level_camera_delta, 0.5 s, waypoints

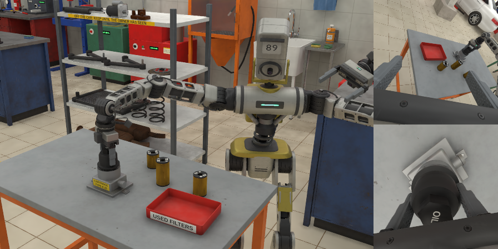R -295 691 1407, -1 100 0, 57 0 -82, 68. L 511 386 1343, -83 41 -37, -52 -34 79, 110. Base. Camera 815, 0 36 93, 100 -1 0

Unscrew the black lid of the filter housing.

R500500499500540500515 L500500500 B500500500
